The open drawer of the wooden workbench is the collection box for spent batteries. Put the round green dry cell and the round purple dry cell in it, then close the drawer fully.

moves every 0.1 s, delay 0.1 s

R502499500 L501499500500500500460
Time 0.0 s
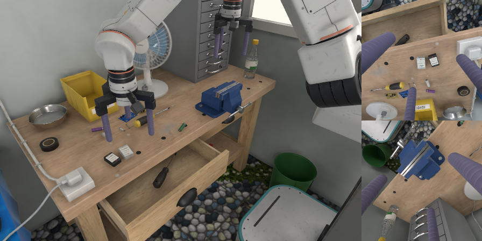C536 R547583478500600500428500430116e638491504 L466606385500600500428500430116e543480391

L505501506500498500460
L512504515500494500460
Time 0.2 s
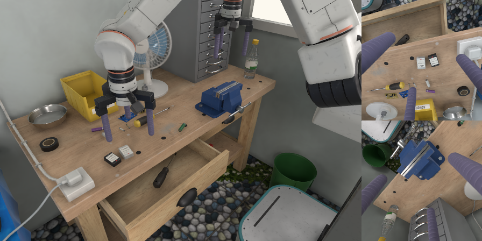C536 R547583477500600500428500430116e638491504 L466607385500600500429500430116e543480391

L520508526500489500460
L526511536500486500460
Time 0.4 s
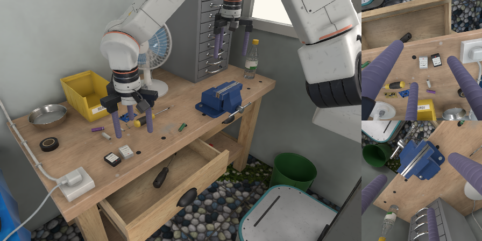C536 R547583477500600500428500430116e638491504 L469608389500600500433500426072e544480393

R501499500 L529513542500484500500
L530515543500483500500e519509536
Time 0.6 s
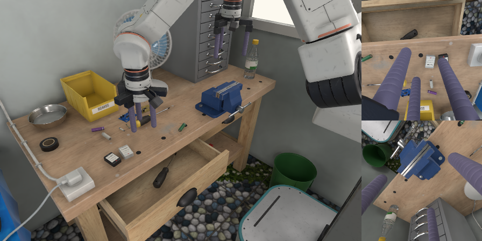C536 R547583478500600500428500430116e638491504 L475611398500600500442500418045e547481399

L530516542500483500500
L530517542500483500500
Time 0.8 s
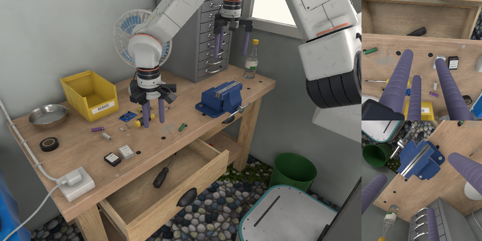C536 R547583478500600500428500430116e638491504 L482615408500600499454500411046e552482407

L530518542501483500500
L530519542501483500500e513510522
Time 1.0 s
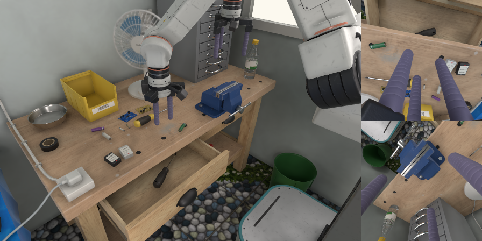C536 R547583477500600500428500430116e638491504 L488619418500600499466499406046e556485414

L529521541501483500500e506508514
L528523540501483500500e499507509
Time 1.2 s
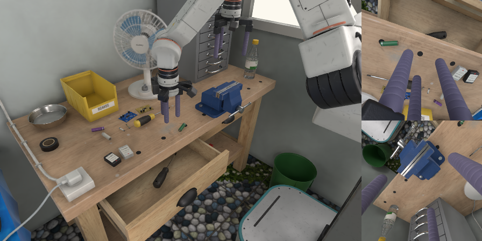C536 R547582478500600500428500430116e638491504 L494624427500600499479499402046e560487419

L525524537501484500500e493508507
L523525533501485500500e493512510
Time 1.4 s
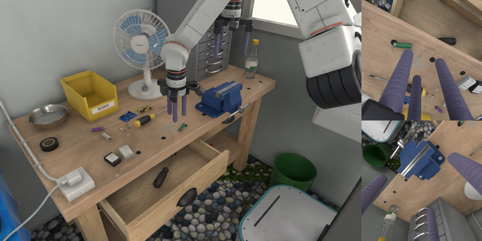C536 R547582478500600500428500430116e638491504 L500629436500600499492499400046e560488422

L518521525501488500500e492512509
L512515516501492500500e493510506
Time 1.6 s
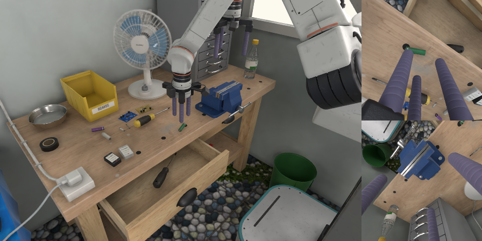C536 R547583478500600500428500430116e638491504 L505636444500600499505499400046e559492425

L506508508501496500500e495507504
L503503503e497504503
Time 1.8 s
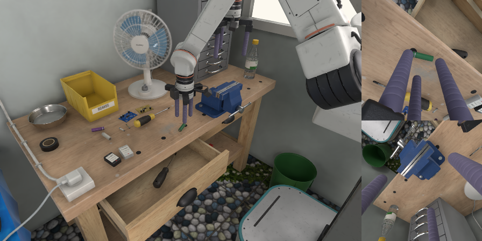C536 R547583478500600500428500430116e638491504 L506638446500600500508500400046e558492425

Le497502501
L501499499500500500500
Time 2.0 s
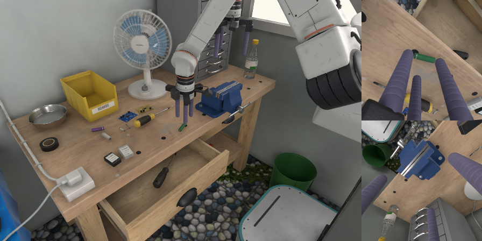C536 R547582478500600500428500430116e638491504 L507639446500600500508500400046e558493426

hold
hold
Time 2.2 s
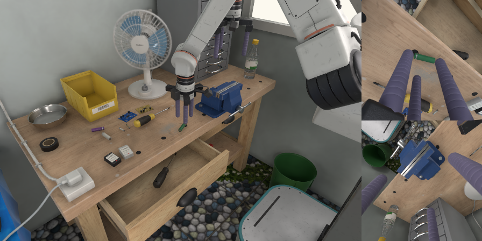C536 R547583478500600500428500430116e638491504 L507639446500600500508500400046e558493426

hold
hold
L501498499
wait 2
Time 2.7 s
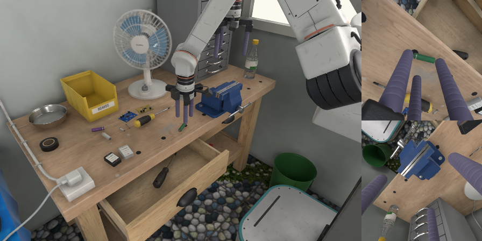C536 R547583478500600500428500430116e638491504 L507639446500600500508500400046e558493426

L501500499
L499507498
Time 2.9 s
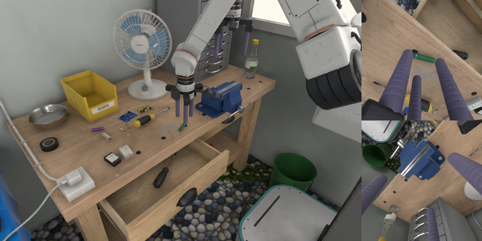C536 R547583478500600500428500430116e638491504 L507638446500600500508500400046e558493426

L498515496
L498519496
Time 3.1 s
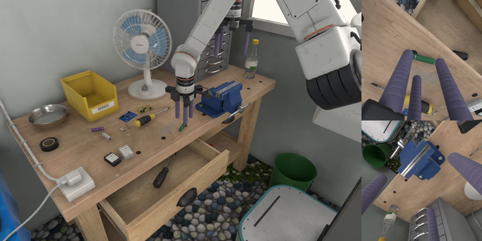C536 R547582478500600500428500430116e638491504 L506641445500600500508500400046e557494426

L498519497
L500515498
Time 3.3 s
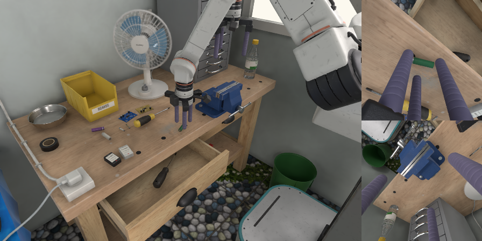C536 R547583478500600500428500430116e638491504 L506646445500600500508500400046e554496427

L501511498
L501506499
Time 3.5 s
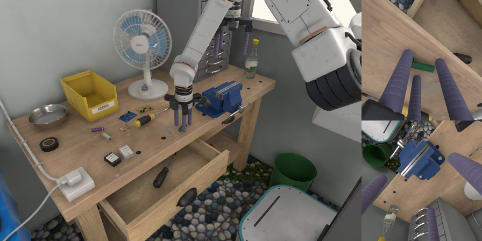C536 R547583478500600500428500430116e638491504 L506649444500600500508500400046e551499427

hold
hold
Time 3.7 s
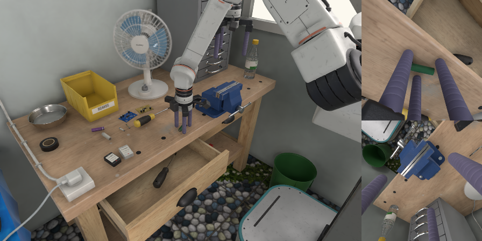C536 R547582477500600500428500430116e638491504 L506650444500600500508500400046e550500428

L501499500500499500460
L501499500500499500460
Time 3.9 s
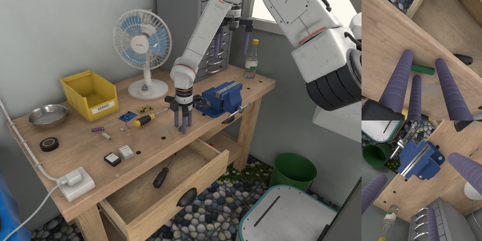C536 R547582478500600500428500430116e638491504 L506650444500600500509500400046e550500428

L501499500500500500460
L501499499500500500477
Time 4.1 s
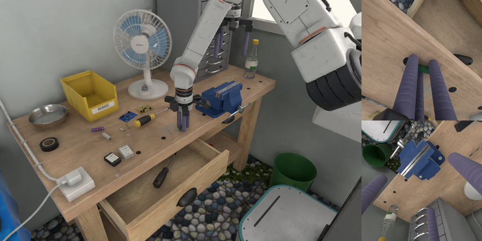C536 R547583478500600500428500430116e638491504 L506650444500600500509500400022e550500428

hold
hold
L501489500
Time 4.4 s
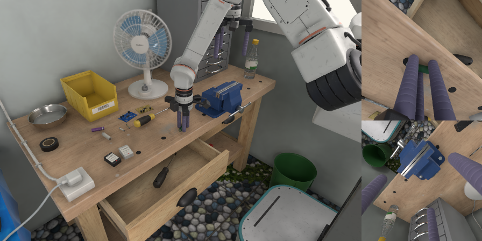C536 R547583478500600500428500430116e638491504 L506650444500600500509500400021e550500428

L501478498500498500500
L502472489500493500500
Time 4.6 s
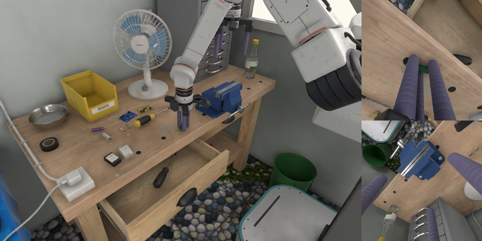C536 R547583478500600500428500430116e638491504 L506648444500600500509500400021e551498427

L503472478500490500500
L503481466500488500500
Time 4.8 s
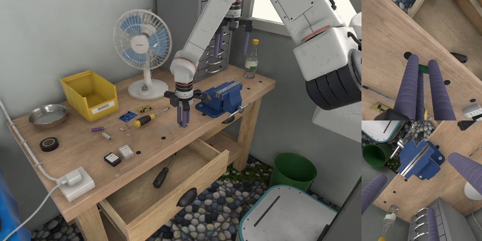C536 R547583478500600500428500430116e638491504 L506642442500600500514500401021e555494425

L504493455500486500500
L505502451500485500500
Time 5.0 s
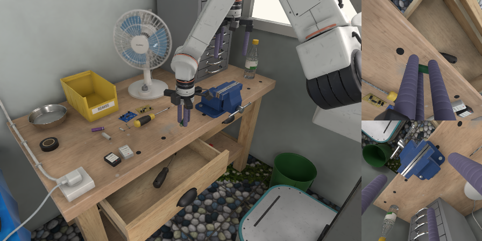C536 R547582478500600500428500430116e638491504 L507638435500600500523500403021e556490421

L504509453500485500500
L504522460499485500500
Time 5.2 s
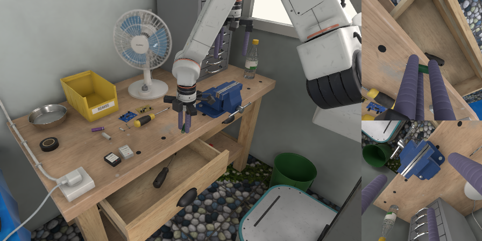C536 R547583477500600500428500430116e638491504 L508638424500600501534501406021e553487415

L503534469499486500500
L502543481499486500500
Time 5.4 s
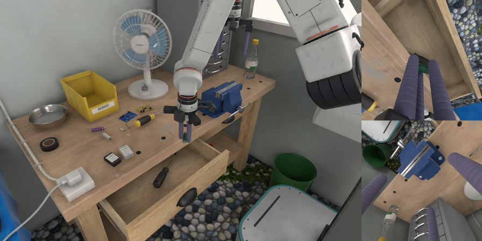C536 R547582477500600500428500430116e638491504 L508643415500600501545501411021e546488411

L501546492500485501500
L501548498500485501500
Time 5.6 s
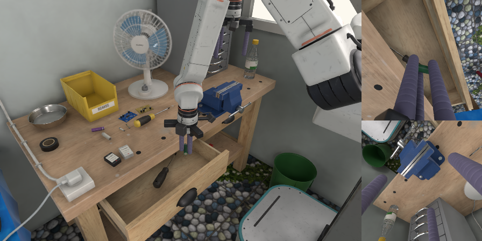C536 R547583477500600500428500430116e638491504 L509652411501600500554500416021e536494409

L501548500500487501500
L501546500501492501500
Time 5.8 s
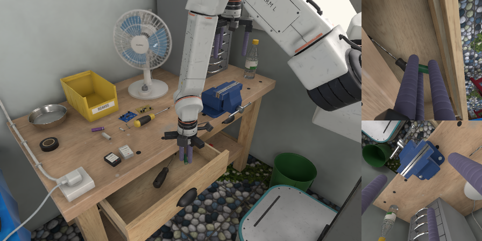C536 R547583478500600500428500430116e638491504 L509664410500600500564499423021e527503409

L501542501501497501500
L501535501
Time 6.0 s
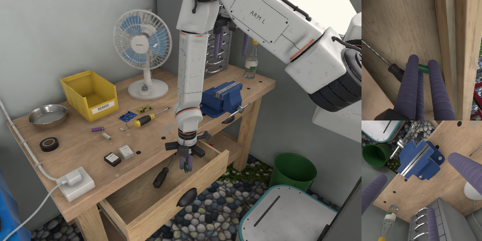C536 R547583478500600500428500430116e638491504 L509674410500600500569500428021e519513407

L501526500
L501518500
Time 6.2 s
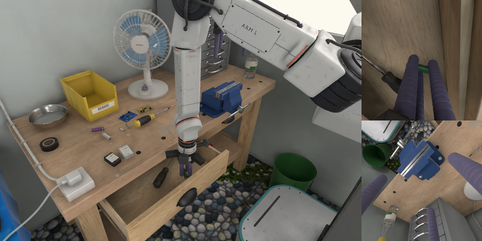C536 R547583477500600500428500430116e638491504 L509683410500600500569500428021e513521405

L501512500
L501506500
